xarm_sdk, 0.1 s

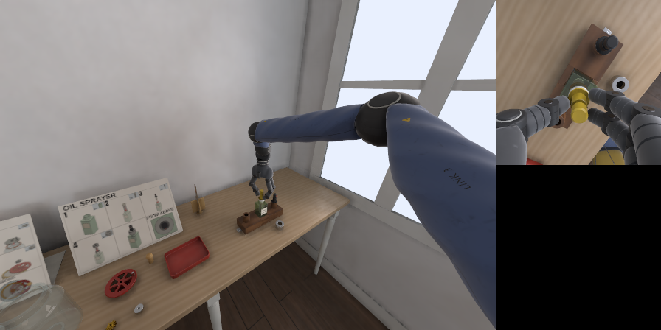R 863 186 184, 0 0 -100, -19 -98 0, 24, tips 0 -24 176, 15 23 178, -15 23 178. Base. Camera 146 27 716, 85 28 -44, 31 -95 0
arm.set_servo_cartesian([863.1, 185.6, 184.1, 179.8, -0.3, -10.7])
arm.set_gripper_position(133)
arm.move_thumb(0.0, -23.6, 176.4)
arm.move_index(15.2, 22.8, 178.1)
arm.move_middle(-15.2, 22.9, 178.0)
base.move(0.0, 0.0, 0.0)

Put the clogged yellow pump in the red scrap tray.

arm.set_servo_cartesian([863.1, 185.8, 184.0, 179.7, -0.3, -10.7])
arm.set_gripper_position(85)
arm.move_thumb(0.0, -18.6, 176.4)
arm.move_index(15.2, 17.8, 178.0)
arm.move_middle(-15.2, 17.9, 178.0)
